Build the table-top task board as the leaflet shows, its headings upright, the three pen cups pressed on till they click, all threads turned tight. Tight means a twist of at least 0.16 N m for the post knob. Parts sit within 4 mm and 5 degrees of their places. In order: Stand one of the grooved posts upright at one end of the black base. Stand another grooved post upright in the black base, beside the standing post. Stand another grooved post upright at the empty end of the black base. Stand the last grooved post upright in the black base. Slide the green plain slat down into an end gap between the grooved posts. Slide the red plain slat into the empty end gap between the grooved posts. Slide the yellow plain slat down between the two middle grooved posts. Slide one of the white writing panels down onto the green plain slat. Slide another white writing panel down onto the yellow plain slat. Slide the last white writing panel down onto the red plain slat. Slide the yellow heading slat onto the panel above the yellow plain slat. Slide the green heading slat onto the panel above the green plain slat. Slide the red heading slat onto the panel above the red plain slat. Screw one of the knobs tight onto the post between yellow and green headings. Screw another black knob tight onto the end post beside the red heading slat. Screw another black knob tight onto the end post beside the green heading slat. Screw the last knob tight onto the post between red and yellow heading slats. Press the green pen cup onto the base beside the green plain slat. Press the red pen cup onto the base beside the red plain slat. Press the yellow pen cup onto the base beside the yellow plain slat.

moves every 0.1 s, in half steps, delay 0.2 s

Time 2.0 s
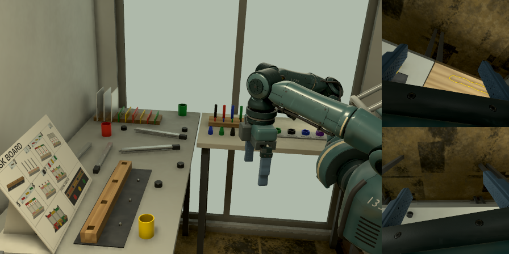C522 R564633564501600500513500401110e628600596 L541614461500600500512500401110e597576414

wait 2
R499502504498502500500
R496506511494504501500
R495510517490506502500
R494514521488510502500
R490518526486512502500
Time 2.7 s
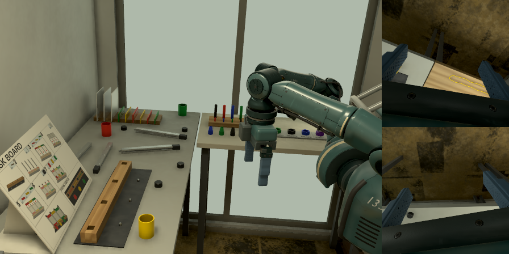C522 R564634565500600498511498401110e628602597 L541614461500600500512500401110e597576414

R484524527482512503500
R480532528480512503500
R478538524478512502500
R471544519476510500500e483566521
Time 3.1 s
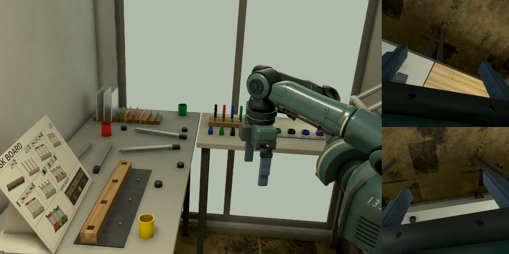C522 R561638570497599486503487401110e628611602 L541614461500600500512500401110e597576414

R465550510477508498500e467572518
R457554499479506496500e458572513
R451556488481504495500e446568507
R447554475483500495500e440560502
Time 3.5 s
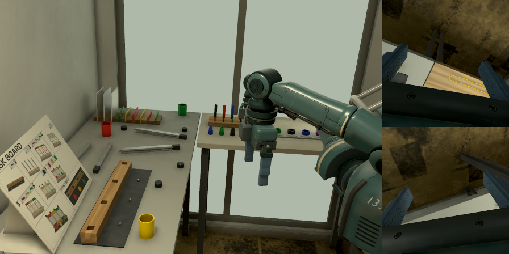C522 R555648574496595469496469405110e625626607 L541614461500600500512500401110e597576414

R443552461487496494500e430556492
R439546450491492493500e420544485 Le498500500
R437538440497490492500e415530480
R435528432503490495500e414514472
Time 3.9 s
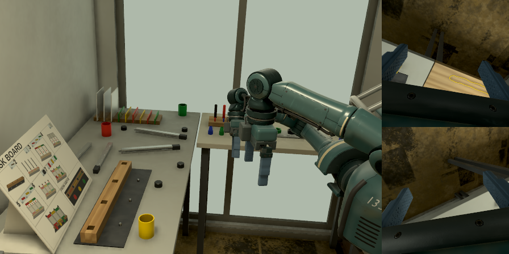C522 R543659569500590457494457410110e611640607 L541614461500600500512500401110e597576414

R441522431508488497500e417504466
R446512432512488500500e421490463
R448504436516490501500e428476458 Le500502500
R453496441521490503500e433468455
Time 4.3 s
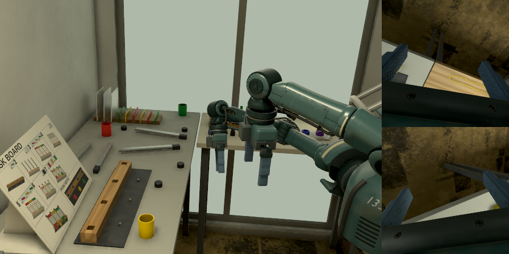C522 R530666555507591458500458409110e592644601 L541614461500600500512500401110e597576414

R459492448523492504500e444458455
R462488456523494506500e454454457
R468482465524494508500e463456460
R471480473524496508500e469458463
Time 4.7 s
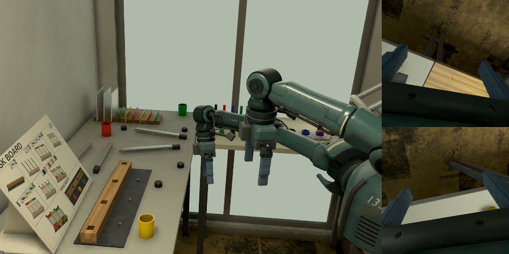C522 R519666542509596473507473404110e577636591 L541614461500600500512500401110e597576414

R476480480522498508500e476460466
R479482485517498507500e485464472
R484484491513500506500e490472479
R489488494511500506500e493480485
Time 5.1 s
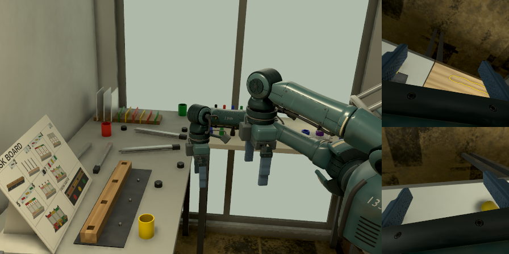C522 R512662536504600491512491401110e570627582 L541614461500600500512500401110e597576414

R493492495e496488490
R498496498502500502500
hold
hold
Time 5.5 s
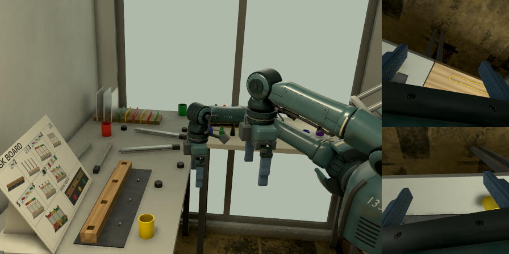C522 R509659534500600500512500401110e568622579 L541614461500600500512500401110e597577414

hold
B500499500
B501497501
B503494503
B505490505
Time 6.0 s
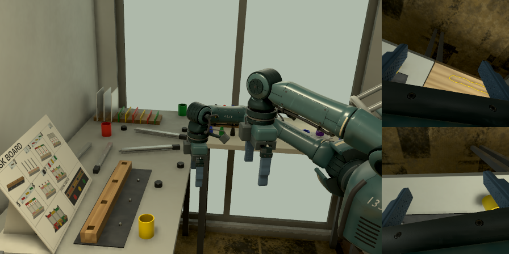C522 R509659534500600500512500401110e568622579 L541614461500600500512500401110e597577414

B506487506
B507485507
B508482508
B509480509
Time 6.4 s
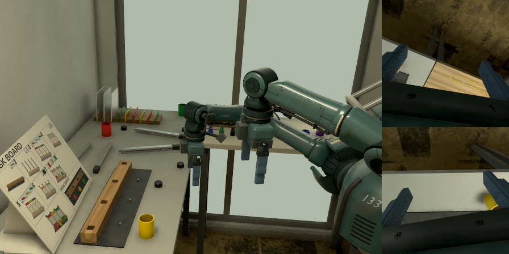C522 R506659536500600500513500401110e564622581 L539614464500600500514500401110e596577417

B510477510
B511475511
B512473512
B514470513
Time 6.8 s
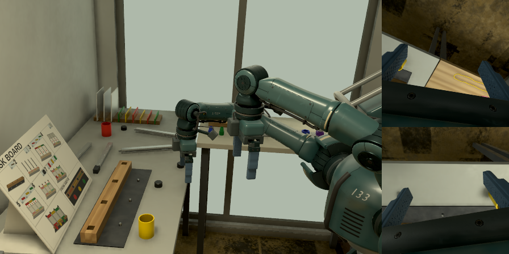C522 R500659540500600500516500401110e556622587 L534614469500600500516500401110e592577424

B515468514
R498502500 B515467515
B515466516
B516465516
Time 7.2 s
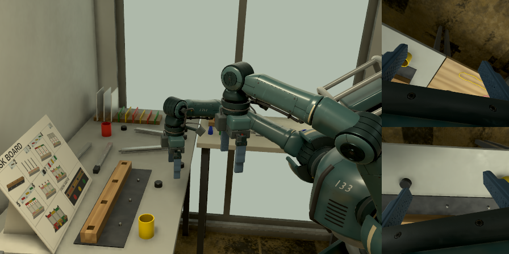C522 R489659547500600500520500402110e544622596 L527614477500600500520500402110e587577434

B517463516
B518462517
B518462517
B517462517
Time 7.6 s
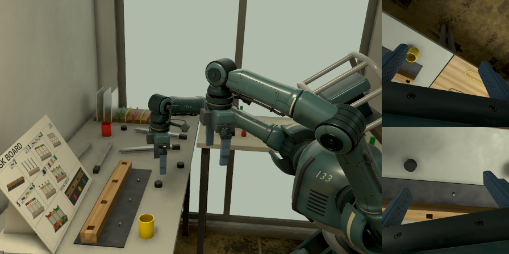C522 R477659554500600500525500403110e529622605 L518614486500600500525500403110e580577446

B517462517
B518462517
B518462517
B517463517
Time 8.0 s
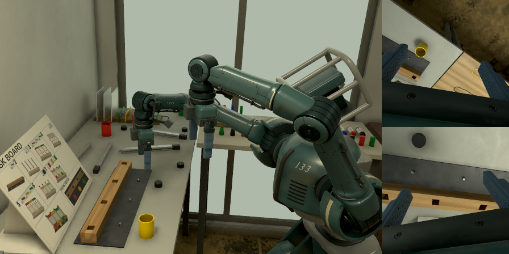C522 R463659560500600500530500405110e512622615 L508614495500600500530500405110e571577458

B516464517
B516464516
B516465515
B515467515
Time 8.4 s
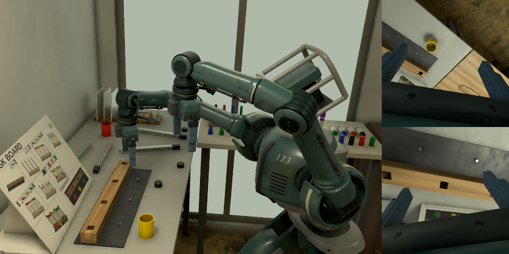C522 R449659566500600500535500406110e495622623 L497614503500600500535500406110e562577470

B514469514
B513471513
B513473512
B512475511
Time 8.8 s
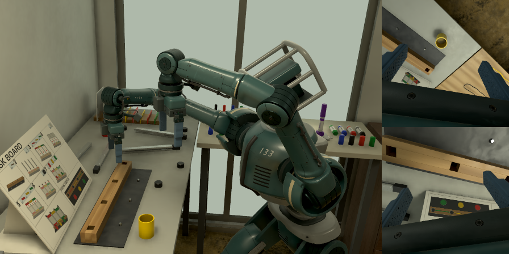C522 R436659571500600500539500408110e480622630 L487614510500600500540500408110e554577480

B510477510
B509479509
B508482508
B507485507
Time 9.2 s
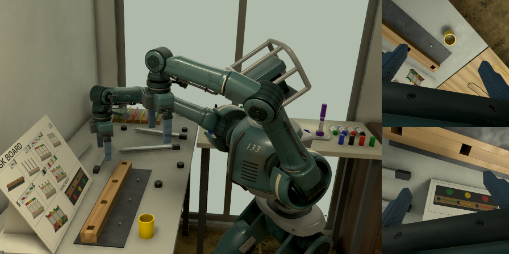C522 R426659574500600500542500409110e468622634 L479614515500600500543500410110e547577487

B505488506
B504491504
B503494503
hold
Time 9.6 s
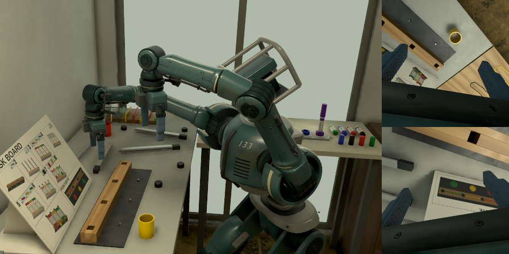C522 R420659576500600500545500410110e461622637 L475614518500600500545500411110e543577492

hold
hold
hold
hold
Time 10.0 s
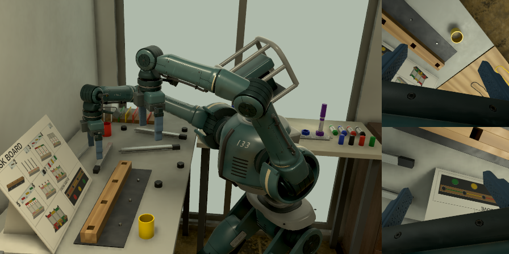C522 R419659576500600500545500411110e459622637 L473614518500600500545500411110e542577493

R490490522500508500500 L505504473500486500500
R479482544498520500491 L511508447500468500500
R480484546494546499500 L513506437500442500500
R485490541492572499492 L512504441500422500500e522500466
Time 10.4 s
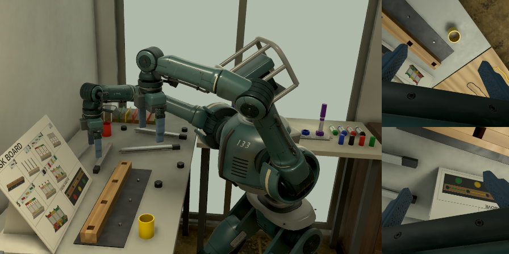C522 R417658579500600500541500409109e459622638 L474615514500600500552500415110e543576491

R489494532491586497500 L511504447500412500500e516506465
R490498526491590495496 L510506452500408500500e515504471
R490500526489594494500 L510506454500408500500e513506471
R490500526488594492496 L511504458500408500500e514506473
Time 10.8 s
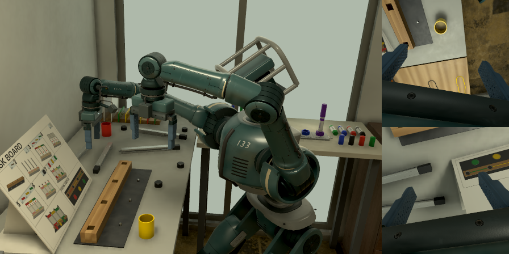C522 R414655587499600494487494401093e462623645 L477616502500600500591500459110e548576484

R490500524490592490500 L511504458500408500500e512506476
R490500524490592490495 L509504456500408500500e511508472
R488500524488594488500 L511506456500408500500e514506475
R488500522487592486496 L511506458500408500500e514506477
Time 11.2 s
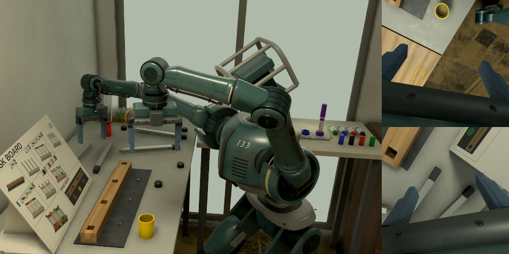C522 R412655593498599487425490435085e464624650 L479617492500600500596500528110e551578478

R488500522487592484500 L513506457500408500500e513512471
R486502523489592482496 L513508457500410500500e516510473
R484502523488592480500 L515508459500408500500e516508477
R485502521486590478496 L516508461500408500500e517508479
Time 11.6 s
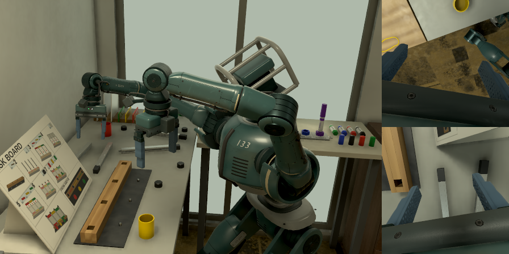C522 R409656598496598479400497501076e467625655 L481618482500600500555500583110e554580471

R485504521486590476500 L515510459500408500500e516512473
R483504521488590476496 L515512459500408500500e516512475
R481504520487588474500 L518514460500408500500e516512477
R481506520487588472495 L518512462500408500500e519510479
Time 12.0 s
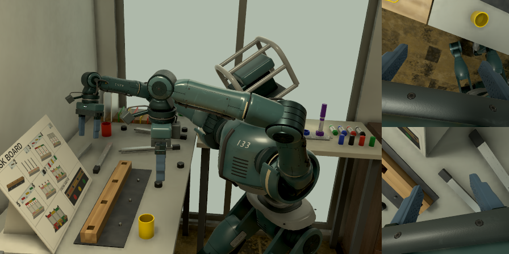C522 R406656603496596472425515564068e469626657 L485620473499600500488500599110e558582466

R481506518487588470500 L518512462500408500500e518512477
R481506518487588470496 L518514460500408500500e519512479
R481506518486588468500 L518516460500408498500e516516477
R480506516484586466496 L518514460500408500500e515516479
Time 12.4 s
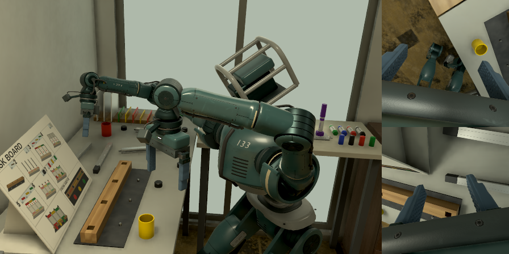C522 R402657607495594465486534593059e469627659 L489623464499600500426499568110e562584461

R480508514484586464500 L515512459500408500500e515516479
R480510514485584462496 L513510459500408500500e511512484
R478510514485584460500 L509510458500408500500e507514485
R478512512485584458495 L507510456500408500500
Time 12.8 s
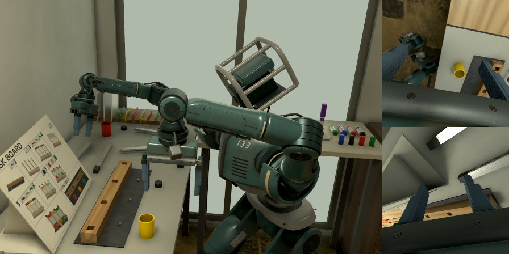C522 R397659611493591458554539575051e470628659 L492626455500600500400500504110e565588456

R477514510485582458500 L507510456500408500500e504514487
R475516510485578458496 L507510456500410500500e502512487
R470526513485570460500 L505514448502410500500
R466540514488558466500 L506516442500414500500
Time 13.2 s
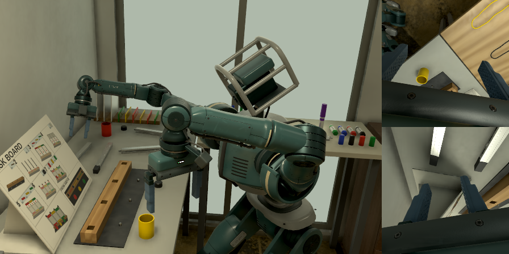C522 R392662614493587452596520521042e468629658 L494629446500600500421500438110e567591453

R475550508495534481500 L507522444500438500500e501522484
R486548502 L508524450500464500500e501526480
R494530499 L505518471500484500500
R498510500
